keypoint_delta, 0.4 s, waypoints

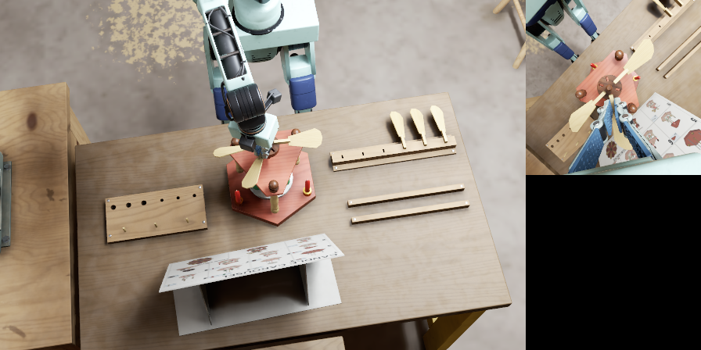R -64 1481 765, 7 99 12, 93 -2 -37, 7. Base. Camera 1747, -4 90 43, 100 4 0

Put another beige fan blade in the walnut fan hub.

R500510500506501497494501502
